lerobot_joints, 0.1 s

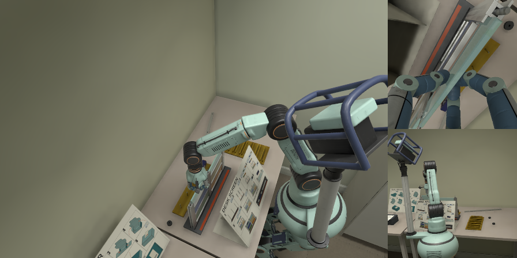R joints -19 13 95 -2 65 30, 431 152 244, -4 1 -100, 98 -18 -4, 3, tips 0 -12 146, 6 6 144, -6 6 143. Torso joints 224. Base. Camera 213 721 1266, 24 -65 -72, -96 -27 -8
{"j1.pos": -19.1, "j2.pos": 12.7, "j3.pos": 95.3, "j4.pos": -2.4, "j5.pos": 64.8, "j6.pos": 30.1, "grip.pos": 2, "thumb_x.pos": 0.0, "thumb_y.pos": -12.1, "thumb_z.pos": 145.7, "index_x.pos": 6.0, "index_y.pos": 5.6, "index_z.pos": 144.0, "middle_x.pos": -5.8, "middle_y.pos": 5.6, "middle_z.pos": 143.4, "t1.pos": 224.4, "forward.pos": 0.0, "left.pos": 0.0, "turn_left.pos": 0.0}

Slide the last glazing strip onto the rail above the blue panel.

{"j1.pos": -18.7, "j2.pos": 13.9, "j3.pos": 96.7, "j4.pos": -1.9, "j5.pos": 62.3, "j6.pos": 29.5, "grip.pos": 0, "thumb_x.pos": 0.0, "thumb_y.pos": 1.9, "thumb_z.pos": 137.5, "index_x.pos": -7.8, "index_y.pos": -4.6, "index_z.pos": 133.6, "middle_x.pos": 6.1, "middle_y.pos": -3.4, "middle_z.pos": 134.1, "t1.pos": 224.4, "forward.pos": 0.0, "left.pos": 0.0, "turn_left.pos": 0.0}
